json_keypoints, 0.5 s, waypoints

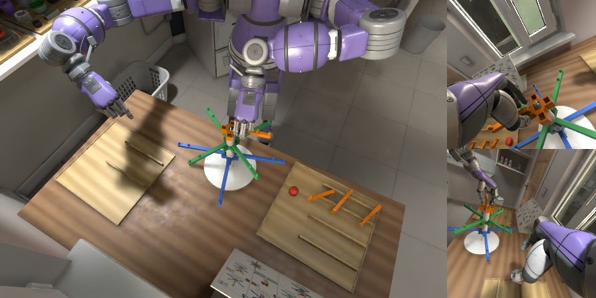R 479 -384 317, -11 24 -97, 68 73 10, 29, tips 15 16 125, 15 77 125, 6 43 74, -10 40 66. L 472 -32 278, 4 -1 -100, -100 4 -4, 24, tips 15 -27 124, 24 -66 126, 6 -66 126, -10 -40 64. Base. Camera 930 -16 918, -51 -8 -86, -14 99 -1
{"right": {"points": [491.8, -412.7, 432.4, 462.5, -401.9, 314.0, 495.4, -366.4, 319.1], "thumb": [14.9, 16.5, 124.7], "index": [15.2, 76.7, 125.3], "middle": [6.3, 43.5, 74.2], "ring": [-9.8, 40.4, 66.3]}, "left": {"points": [467.3, -30.7, 397.4, 450.5, -31.5, 276.6, 494.1, -33.3, 278.4], "thumb": [15.2, -27.3, 124.2], "index": [24.3, -65.7, 125.5], "middle": [6.4, -66.3, 125.5], "ring": [-10.0, -40.1, 64.1]}, "base": [0.0, 0.0, 0.000]}

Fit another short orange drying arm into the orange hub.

{"right": {"points": [491.6, -412.9, 432.1, 462.2, -402.1, 313.8, 495.2, -366.6, 318.8], "thumb": [15.1, 16.3, 124.7], "index": [14.8, 77.6, 125.6], "middle": [6.2, 43.3, 74.4], "ring": [-9.8, 40.4, 66.7]}, "left": {"points": [473.8, 14.9, 431.6, 456.8, 15.1, 310.8, 500.3, 13.3, 312.5], "thumb": [14.8, -26.6, 124.2], "index": [24.3, -65.4, 125.5], "middle": [6.4, -65.9, 125.5], "ring": [-10.0, -40.4, 65.3]}, "base": [-0.4, 0.1, -0.001]}
